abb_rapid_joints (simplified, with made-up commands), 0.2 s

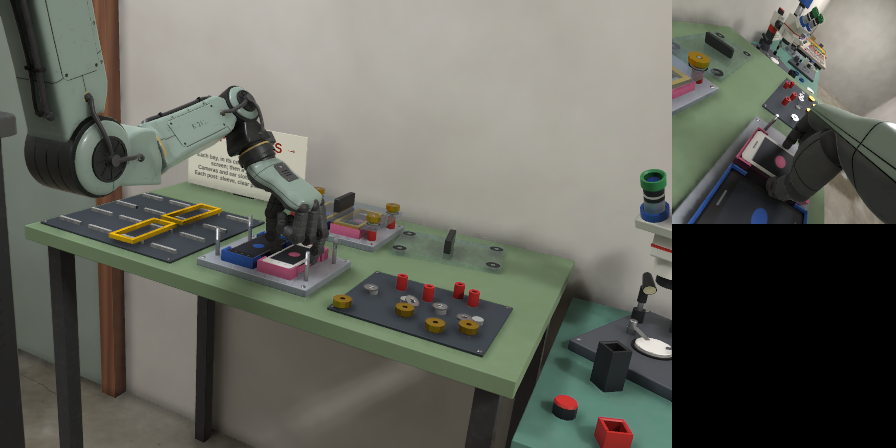R joints 6 5 95 -39 -99 86, 493 -175 36, 0 -2 -100, -16 -99 2, 34, tips 20 19 149, 19 93 150, 8 53 84, -14 50 74. Torso joints 736. Camera -491 -542 431, 91 27 -31, 31 -95 8
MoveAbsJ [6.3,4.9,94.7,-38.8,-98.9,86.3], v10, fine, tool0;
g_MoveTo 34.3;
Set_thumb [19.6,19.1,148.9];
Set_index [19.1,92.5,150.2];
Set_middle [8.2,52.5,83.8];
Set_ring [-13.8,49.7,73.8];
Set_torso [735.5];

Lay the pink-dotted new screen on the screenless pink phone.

MoveAbsJ [6.3,4.9,94.2,-38.7,-98.5,86.6], v20, fine, tool0;
g_MoveTo 19.1;
Set_thumb [20.0,22.7,148.7];
Set_index [19.4,88.9,149.9];
Set_middle [8.2,52.5,83.7];
Set_ring [-13.8,49.8,73.7];
